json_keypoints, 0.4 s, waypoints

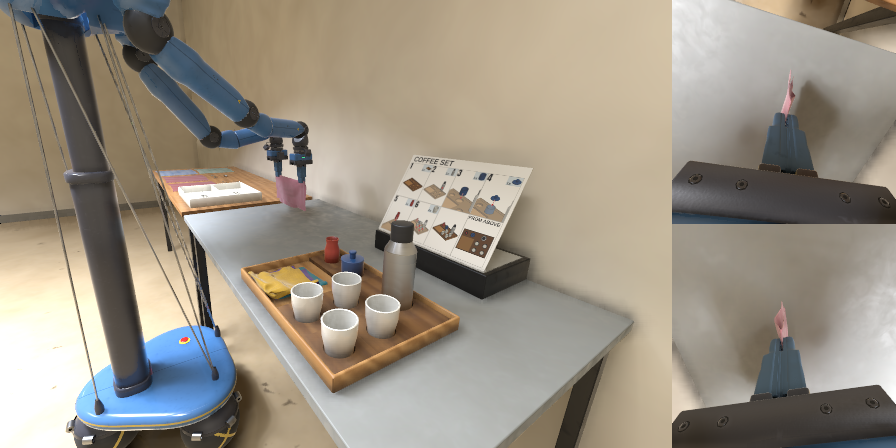R 648 48 987, 2 -1 -100, -100 -9 -2, 2. L 627 269 987, 3 0 -100, 100 8 3, 2. Base. Camera -15 -1266 1233, 52 80 -30, 84 -54 2
{"right": {"points": [645.8, 49.4, 1107.2, 659.0, 49.3, 987.4, 637.3, 47.4, 987.0]}, "left": {"points": [623.4, 269.6, 1107.3, 637.8, 270.4, 987.6, 616.1, 268.5, 987.0]}, "base": [0.0, 0.0, 0.000]}

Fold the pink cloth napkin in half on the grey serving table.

{"right": {"points": [638.7, 57.0, 1100.6, 654.4, 61.5, 981.3, 635.6, 54.7, 980.3]}, "left": {"points": [561.8, 264.2, 1099.9, 578.9, 270.2, 980.9, 560.1, 263.5, 979.5]}, "base": [0.4, 1.1, 0.001]}
